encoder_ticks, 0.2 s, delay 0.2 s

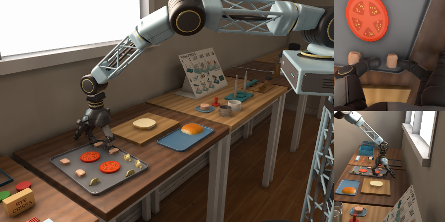R joints -22 80 -29 59 38 50 14, 902 120 12, 0 0 -100, 91 -42 0, 39, tips 0 -33 158, 30 125 157, 0 30 160, -30 124 158. Torso joints 733. Base. Camera 379 1153 606, 20 -91 -36, -98 -21 0
1802,2958,1722,2717,2484,2612,2208,39,0,-33,158,30,125,157,0,30,160,-30,124,158,733,0,0,2048

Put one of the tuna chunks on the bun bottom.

1800,2960,1725,2722,2486,2603,2207,39,0,-32,158,30,125,157,0,31,160,-30,125,157,733,0,0,2048
